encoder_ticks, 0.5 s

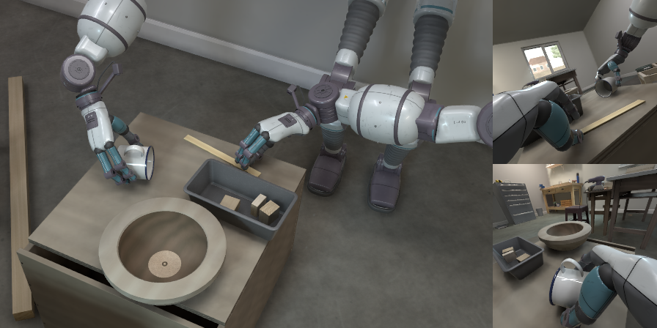R joints 23 55 -4 76 117 -53 -43, 524 -536 395, -14 56 -81, 97 23 -1, 88, tips 21 4 153, 30 112 155, 6 112 155. L joints 66 14 -108 97 -56 -66 111, 404 -273 381, 43 -45 -79, -75 31 -58, 24, tips 22 -36 153, 30 -80 154, 6 -80 155. Torso joints 241. Camera 1464 14 1483, -68 -18 -71, -31 95 5
2307,2677,2005,2913,3374,1451,1553,88,21,4,153,30,112,155,6,112,155,2794,2204,818,3147,1413,1295,3307,24,22,-36,153,30,-80,154,6,-80,155,241

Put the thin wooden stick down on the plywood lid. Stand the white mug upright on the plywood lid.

2213,2764,1977,3080,3172,1692,1695,87,21,4,153,30,112,155,6,112,155,2796,2210,825,3174,1424,1289,3284,24,22,-36,153,30,-80,154,6,-81,155,241
